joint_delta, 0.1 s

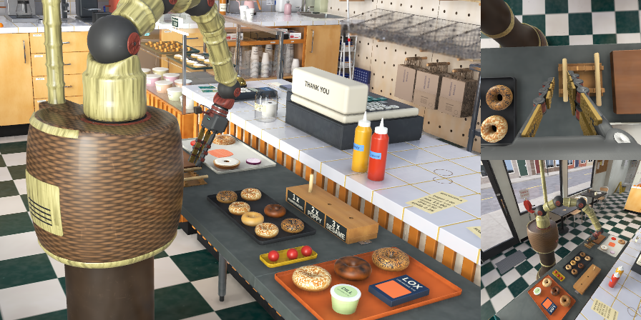R joints -21 62 23 63 19 54 24, 560 281 936, -41 12 -90, 28 96 0, 26. Torso joints 503. Base. Camera -839 -1325 1674, 67 67 -33, 71 -70 4

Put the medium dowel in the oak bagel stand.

R498517492484522525499500 B500500500
